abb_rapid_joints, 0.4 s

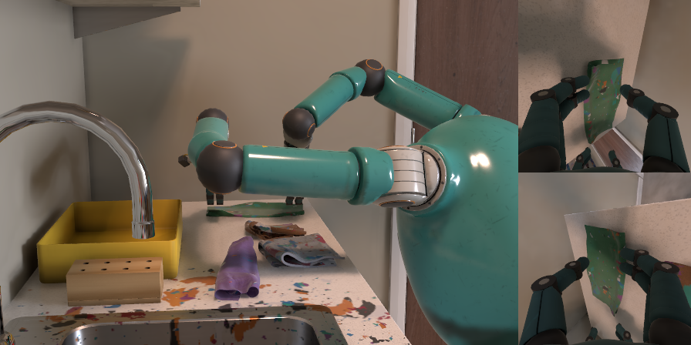R joints 146 21 -97 92 97 -100 -38, 467 29 70, 41 -47 -78, -53 58 -62, 44, tips 0 -31 146, 12 30 146, -12 30 146. L joints 99 76 -58 102 -85 59 2, 610 158 75, 42 -47 -77, 51 -58 63, 44, tips 0 31 145, 12 -29 146, -12 -30 147. Torso joints 393. Base. Camera -451 1310 412, 61 -77 -18, -78 -62 -1
T_ROB_R: MoveAbsJ [146.0,21.0,-97.5,92.1,97.4,-99.6,-37.9], vmax, fine, tool0;
T_ROB_R: g_MoveTo 43.8;
T_ROB_R: Set_thumb [0.0,-31.1,145.6];
T_ROB_R: Set_index [11.5,29.8,146.4];
T_ROB_R: Set_middle [-11.5,29.7,146.4];
T_ROB_L: MoveAbsJ [98.6,76.1,-57.8,102.1,-84.8,58.8,1.8], vmax, fine, tool0;
T_ROB_L: g_MoveTo 43.6;
T_ROB_L: Set_thumb [0.0,31.1,145.4];
T_ROB_L: Set_index [11.5,-29.3,146.4];
T_ROB_L: Set_middle [-11.5,-29.8,146.6];
Set_torso [393.3];
Set_base [0.0,0.0,0.0];

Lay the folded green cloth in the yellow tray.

T_ROB_R: MoveAbsJ [143.3,30.0,-92.6,91.9,100.6,-96.2,-45.3], vmax, fine, tool0;
T_ROB_R: g_MoveTo 45.0;
T_ROB_R: Set_thumb [0.0,-31.9,145.5];
T_ROB_R: Set_index [11.5,30.8,146.3];
T_ROB_R: Set_middle [-11.5,30.5,146.3];
T_ROB_L: MoveAbsJ [108.6,67.0,-61.5,91.5,-83.9,75.5,2.7], vmax, fine, tool0;
T_ROB_L: g_MoveTo 44.8;
T_ROB_L: Set_thumb [0.0,31.8,145.4];
T_ROB_L: Set_index [11.5,-30.1,146.3];
T_ROB_L: Set_middle [-11.5,-30.8,146.5];
